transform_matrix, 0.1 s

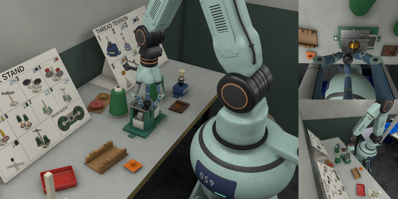R 5 -341 131, 0 0 -100, -96 26 0, 32, tips 0 -24 147, 20 12 147, -22 11 147. Base. Camera 806 410 808, -63 -58 -52, -69 72 3
matrix: -0.264 -0.965 0.000 0.005 -0.965 0.264 0.000 -0.341 0.000 0.000 -1.000 0.131; gripper: 0.032; thumb: 0.000 -0.024 0.147; index: 0.020 0.012 0.147; middle: -0.022 0.011 0.147
base: 0.000 0.000 0.000

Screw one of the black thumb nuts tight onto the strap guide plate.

matrix: 0.228 -0.974 0.000 0.005 -0.974 -0.228 0.000 -0.341 0.000 0.000 -1.000 0.131; gripper: 0.033; thumb: 0.000 -0.025 0.147; index: 0.021 0.012 0.147; middle: -0.022 0.012 0.147
